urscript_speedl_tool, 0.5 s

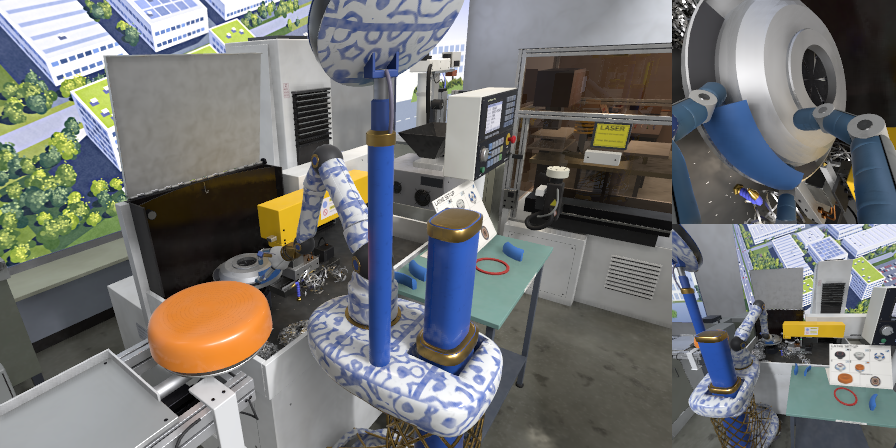R -304 731 1381, -69 57 44, 24 -40 89, 78, tips 0 -62 146, 16 9 141, -51 34 145. Base. Camera 947, -1 38 93, 100 4 0

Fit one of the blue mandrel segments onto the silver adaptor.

speedl(in_tool([-0.020, 0.035, 0.003, 0.31, 0.18, -0.24]), a=5)
rq_move(142)
set_thumb([0.000, 0.000, 0.000])
set_index([0.000, 0.000, 0.000])
set_middle([0.000, 0.000, 0.000])
set_base([0.000, 0.000, 0.000])
